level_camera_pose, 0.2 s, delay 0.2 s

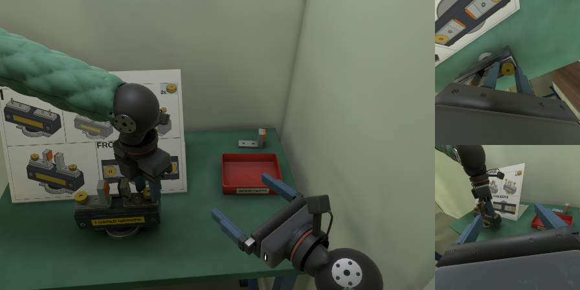R 54 463 388, -64 7 76, 76 -4 64, 110. L -136 547 474, 0 100 0, 81 0 -59, 34. Camera 1539, 1 66 75, 100 -2 0
R514616347436507576576496564110 L466637368500600500581500441034

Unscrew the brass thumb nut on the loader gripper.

R513616347436507577576495564110 L466637368500600500581500441003
